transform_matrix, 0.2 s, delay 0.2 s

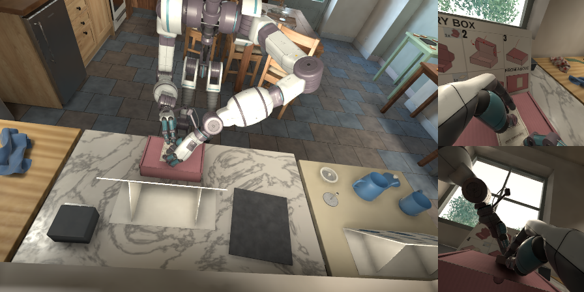R 624 -119 112, 81 25 -53, 57 -13 81, 0, tips 21 50 152, 31 64 154, 6 67 154. L 707 -122 110, -25 -61 -75, -97 19 17, 10, tips 21 -42 153, 29 -73 154, 6 -72 154. Base. Camera 1331 -30 917, -65 13 -75, 0 99 17
right matrix: -0.128 0.573 0.810 0.624 0.960 -0.133 0.245 -0.119 0.248 0.809 -0.533 0.112; gripper: 0.000; thumb: 0.021 0.050 0.152; index: 0.031 0.064 0.154; middle: 0.006 0.067 0.154
left matrix: -0.040 -0.967 -0.252 0.707 -0.770 0.190 -0.610 -0.122 0.637 0.170 -0.752 0.110; gripper: 0.010; thumb: 0.021 -0.042 0.153; index: 0.029 -0.073 0.154; middle: 0.006 -0.072 0.154
base: 0.000 0.000 0.000

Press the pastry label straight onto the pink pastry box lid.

right matrix: -0.127 0.574 0.809 0.624 0.962 -0.126 0.241 -0.119 0.240 0.809 -0.537 0.112; thumb: 0.023 0.071 0.144; index: 0.029 0.048 0.147; middle: 0.006 0.061 0.151
left matrix: -0.038 -0.967 -0.252 0.698 -0.770 0.189 -0.609 -0.122 0.637 0.171 -0.752 0.112; thumb: 0.022 -0.043 0.153; middle: 0.006 -0.073 0.155
